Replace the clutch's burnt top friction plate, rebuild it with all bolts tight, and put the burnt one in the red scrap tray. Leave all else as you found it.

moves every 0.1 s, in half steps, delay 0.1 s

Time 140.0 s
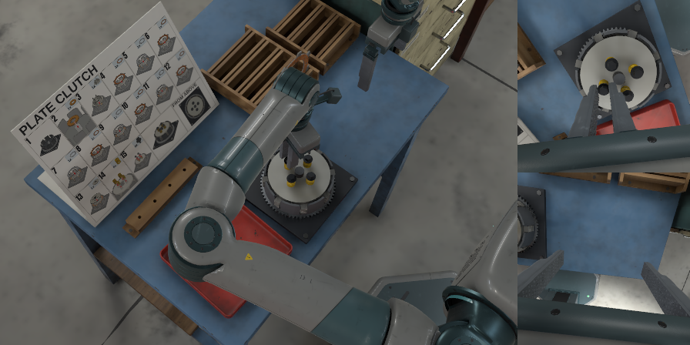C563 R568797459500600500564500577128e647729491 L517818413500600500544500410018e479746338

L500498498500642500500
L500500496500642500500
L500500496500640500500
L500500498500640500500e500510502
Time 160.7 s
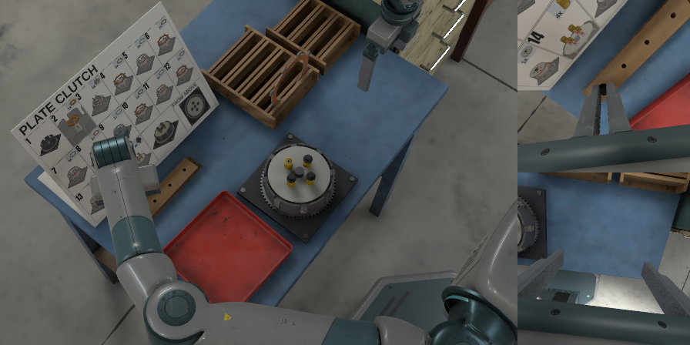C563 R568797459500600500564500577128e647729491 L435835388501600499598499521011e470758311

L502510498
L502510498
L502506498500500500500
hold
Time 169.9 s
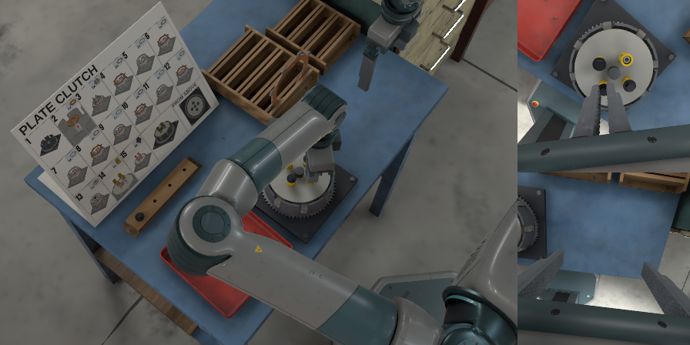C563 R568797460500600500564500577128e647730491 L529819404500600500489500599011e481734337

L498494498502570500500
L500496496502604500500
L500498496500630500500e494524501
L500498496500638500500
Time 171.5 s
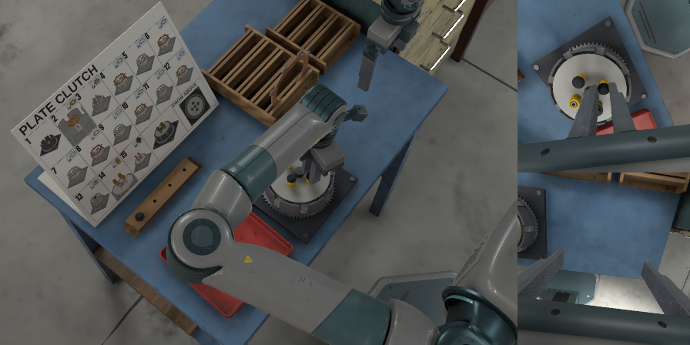C563 R568797459500600500564500577128e647730491 L529818404500600500542500409018e478745337

L500500498500640500500e498520502
L500498498500640500500
L500498496500642500500
L500498496500640500500e498514500
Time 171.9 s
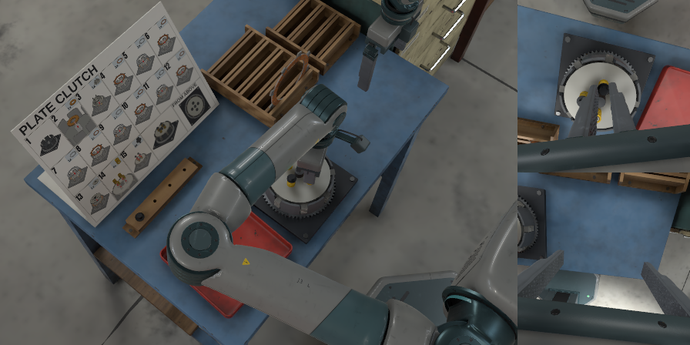C563 R568796460500600500564500577128e647729491 L529819404500600500461500408018e478749337

L500498498500640500500
L500498498500640500500
L502500498500642500500
L500500498500636500500e500514502
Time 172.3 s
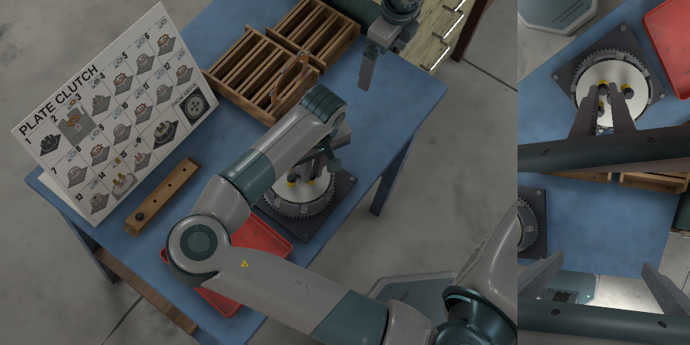C563 R568797459500600500564500577128e647729491 L529818404500600500406500467018e478751337

L500498498500608500500
L500498498500574500500
L502498496500540500500
L500498496500514500491
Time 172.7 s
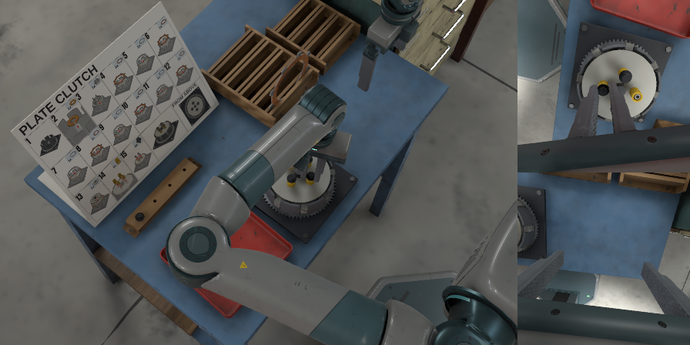C563 R568797460500600500564500577128e647729491 L529819404500600500406500533018e477753337

L500498498500490500500
L500498498500468500500
L500498498500434500497
L500498498502400500500e500492498
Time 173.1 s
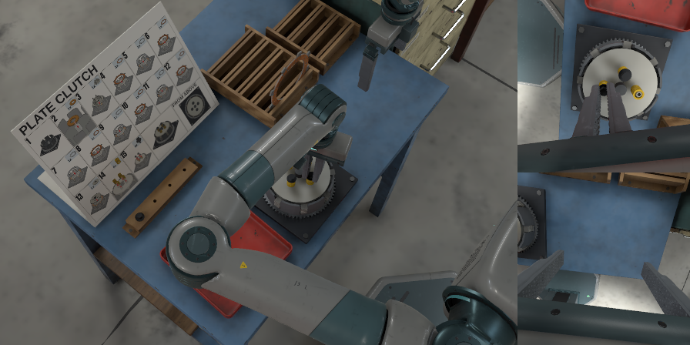C563 R568797459500600500564500577128e647729491 L529819404500600500406500534011e478753337

L500498498502378500497
L500498498500370500497
L498498498500368500497e502486500
L498498498500368500497
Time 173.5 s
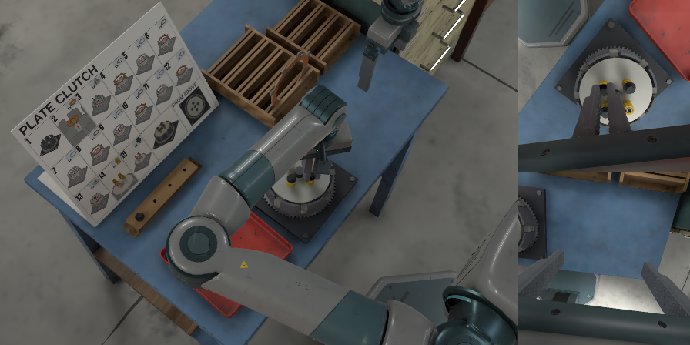C563 R568797459500600500564500577128e647729491 L529818404500600500404500471011e478751337

L498498498500368500497
L498498498500368500497
L498498498500366500497e502486500
L498498498500366502497
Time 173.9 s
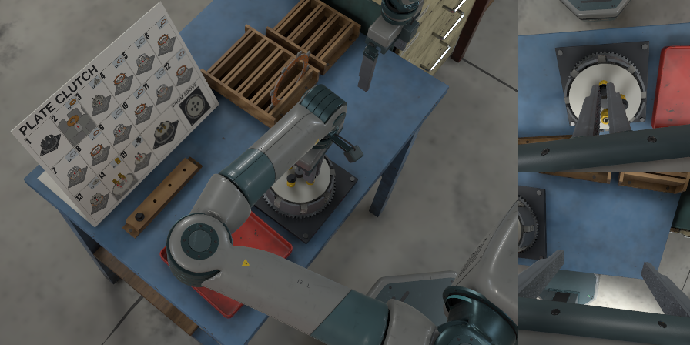C563 R568797460500600500564500577128e647729491 L529818404500600500444500417011e478749337

L498498498500368502497
L498498498500368500500
L498498498500368500497e502484498
L499498496500368500497
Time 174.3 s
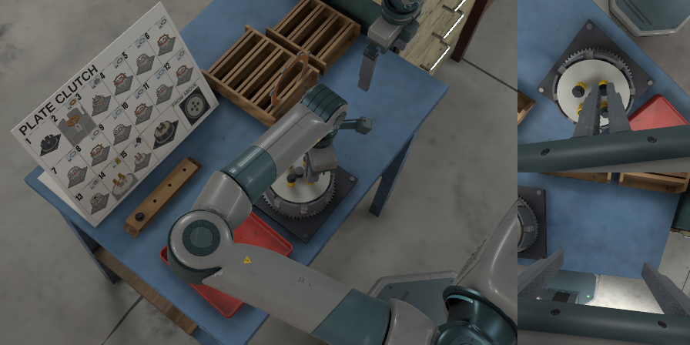C563 R568797460500600500564500577128e647729491 L529818404500600500528500404011e478747337

L499498496500368502500
L499498496500368502497
L499498496500366502497
L499498496500366500500e504482500
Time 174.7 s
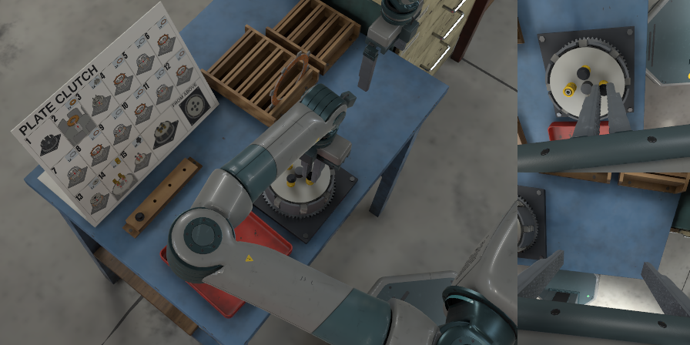C563 R568797460500600500564500577128e647730491 L529818404500600500582500443011e479744337

L500498496500368500497
L500498496500368500497
L500498496500368502497
L500498496500368502497e506478503
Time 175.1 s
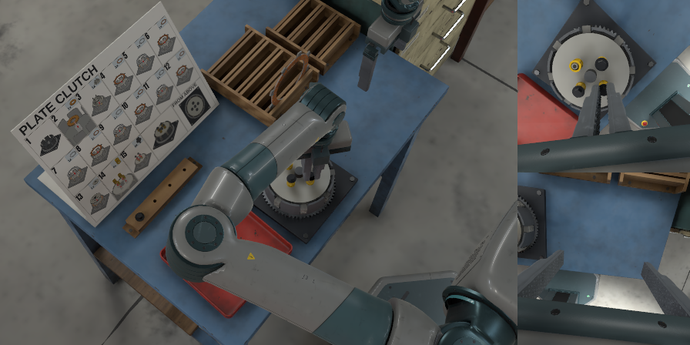C563 R568797460500600500564500577128e647729491 L529818404501600500596499528011e479741336

L500498496500368500497
L500498496500368500500
L500498498500368500497
L500498498500368500497e508478503
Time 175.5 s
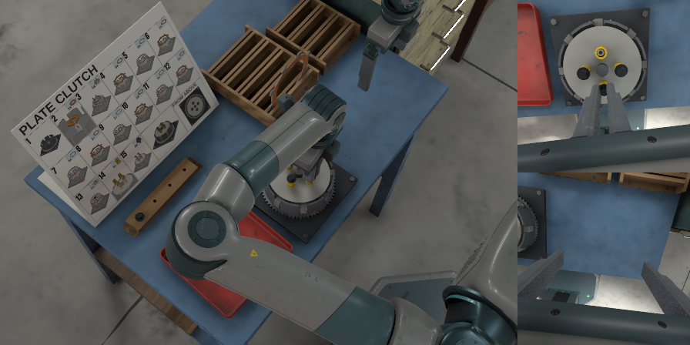C563 R568797460500600500564500577128e647729491 L529818404500600500549500587011e480737336

L500498498500366500497
L500498498500374500497
L500498498500410500497
hold
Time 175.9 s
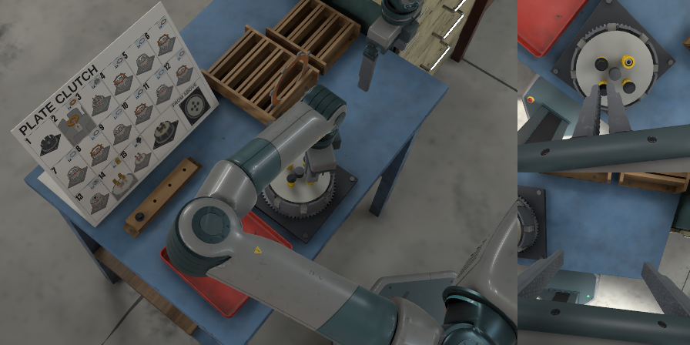C563 R568797459500600500564500577128e647729491 L529818404500600500473500596011e481733336

hold
hold
hold
L500498498500514500510
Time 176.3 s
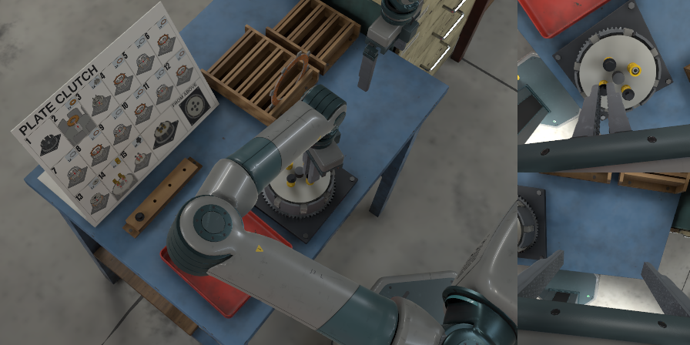C563 R568797459500600500564500577128e647729491 L529818404500600500454500589011e481732336

L500498498500532500507
L500498498500570500500
L500498498500604500500e496518501
L500500496500628500500
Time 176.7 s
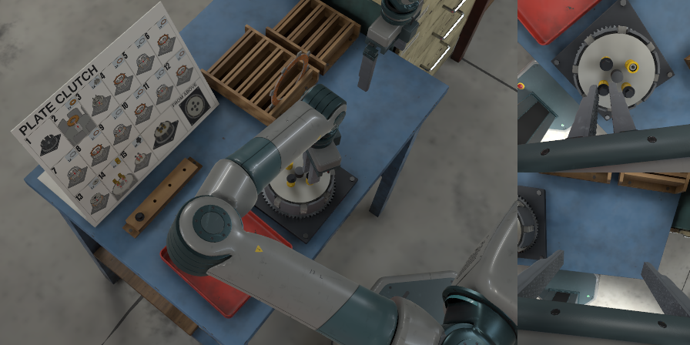C563 R568797460500600500564500577128e647729491 L529818404500600500470500595018e481733336

L500500496500638500500
L502498496500640500500
L500498498500640500500e494524501
L500498498500640500500
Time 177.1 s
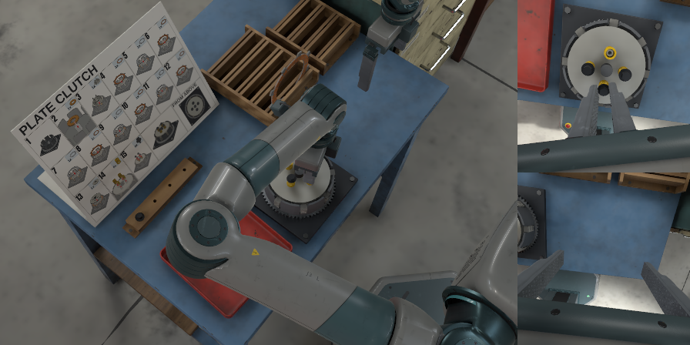C563 R568797460500600500564500577128e647729491 L529818404500600500546500589018e480737337

L500498498500640500500
L500500496500642500500
L500500498500642498500e496520500
L500500498500642498500
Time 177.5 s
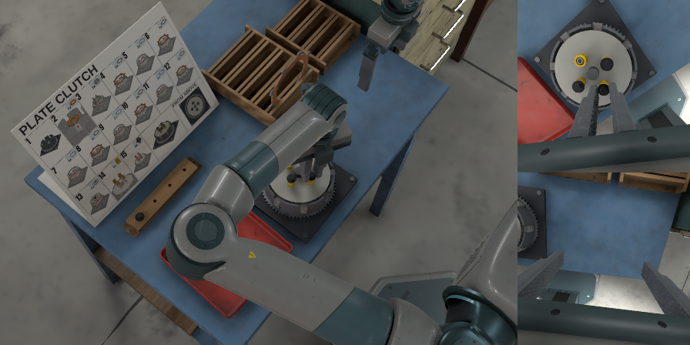C563 R568797460500600500564500577128e647729491 L529818404500600499596500526018e479741337

L500498498500640498500
L500498498502640500500
L500498496502640500500
L500498498500640500500e498516502
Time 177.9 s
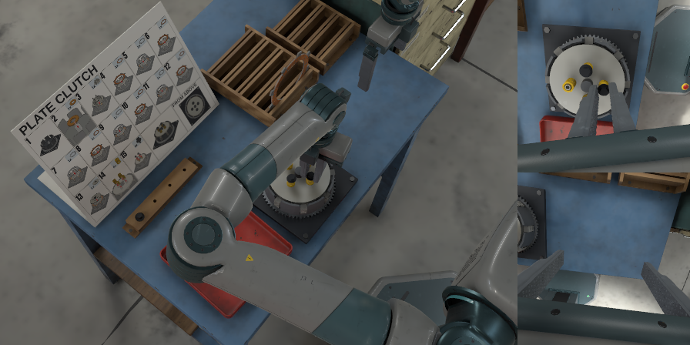C563 R568797460500600500564500577128e647729491 L529818404500600500584500446018e479744337

L500498496500640500500
L500500498500640500500
L500498498500642500500
L500498498500642500500e500516504
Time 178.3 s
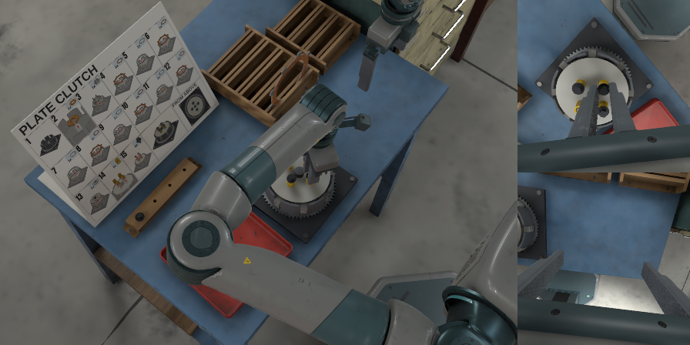C563 R568797460500600500564500577128e647730491 L529818404500600500517500402018e478747337

L500498498500642500500
L500500498500640500500
L500500498500640500500
L500498498500640500500e500512502
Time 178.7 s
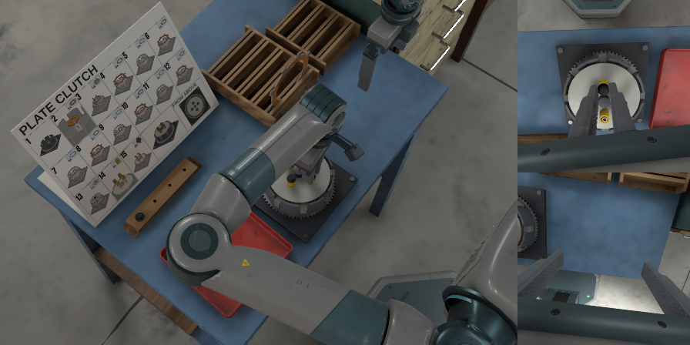C563 R568797460500600500564500577128e647729491 L529818404500600500438500421018e478750337

L502498496500636500500
L502498496500608500500
L502498496500574500500
L500498498502538500500
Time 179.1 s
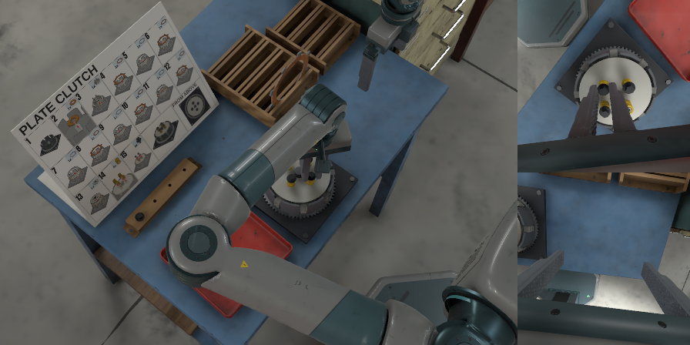C563 R568797460500600500564500577128e647730491 L529818404500600500401500488018e478752337

L500498498502514500490
L500498498500492500500
L500498498500470500500
L500498498500434500500
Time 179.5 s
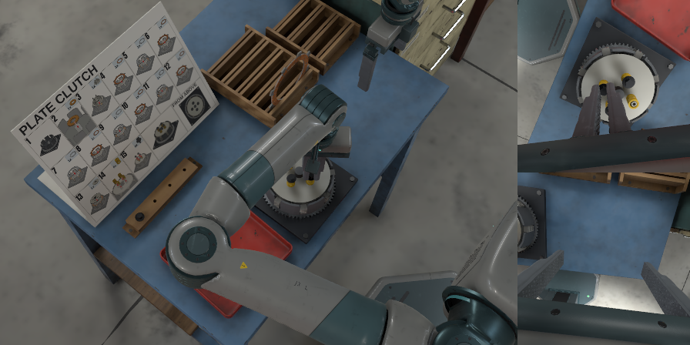C563 R568797459500600500564500577128e647729491 L529818404500600500400500503011e477752337

L500498498500400500500e500486498
L500498498500376500497
L500498498500368500497
L500498498500366500497
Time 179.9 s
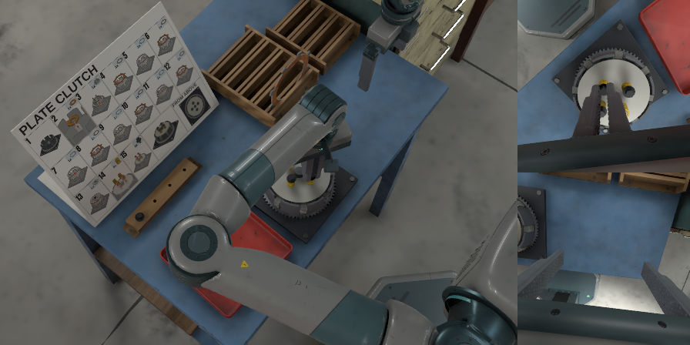C563 R568797459500600500564500577128e647729491 L529818404500600500411500455011e478750337

L500498498500368500497
L500498498500368500497
L500498498500368500500e502486500
L500498498500366500497
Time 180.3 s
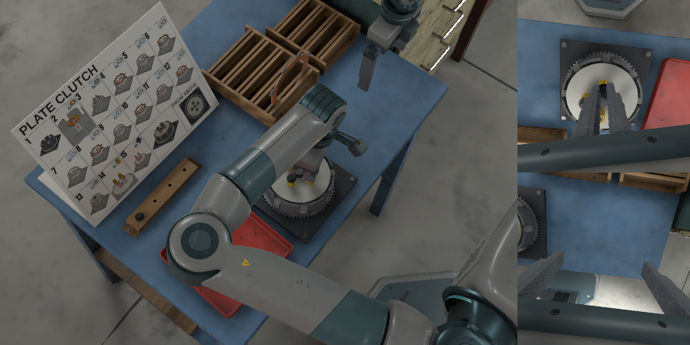C563 R568797459500600500564500577128e647729491 L529818404500600500468500405011e478749337

L500498498500366500497
L500498498500366500500
L500498498500368500500e502482498
L500498498500368500497
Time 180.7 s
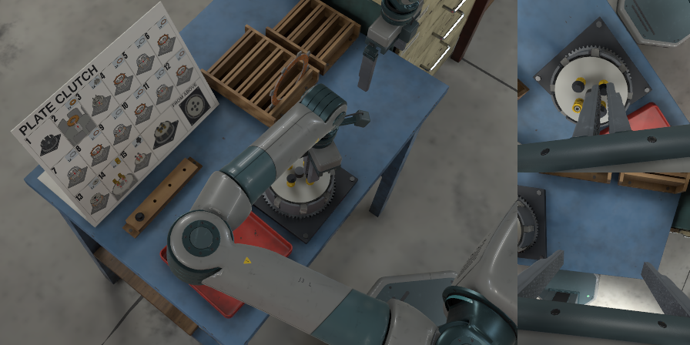C563 R568797459500600500564500577128e647729491 L529818404500600500545500411011e478746337

L500498498500366500500
L500498498500366500500
L500498498500366500497
L500498498500368502497e504484502
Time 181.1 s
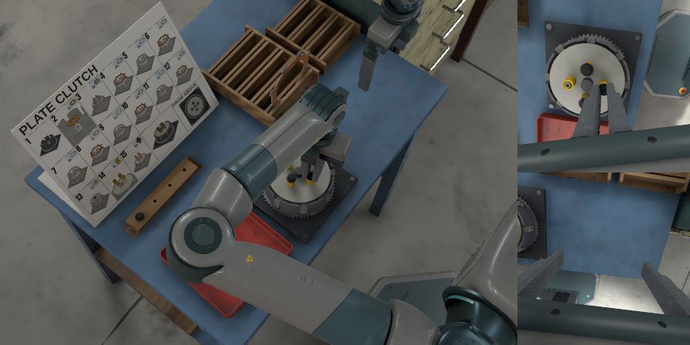C563 R568797459500600500564500577128e647730491 L529818404500600500595500469011e479743337

L500498498500368502500
L500498498500368502500e506478503
L500498498500366500500
L500498498500366500500
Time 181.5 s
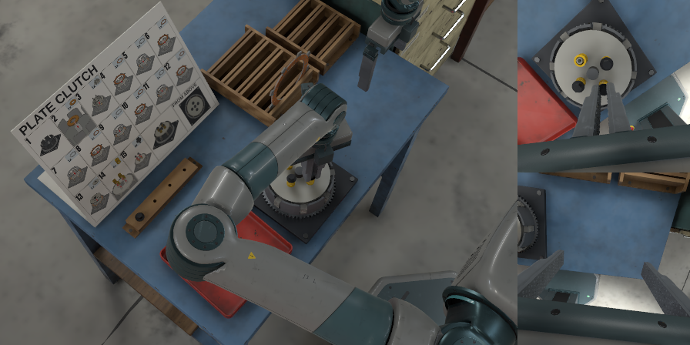C563 R568797459500600500564500577128e647729491 L529818404500600500589500545011e479740337

L500498498500366500497e506478501
L500498498500368500500
L500498498500368500497
L500498498500368500497
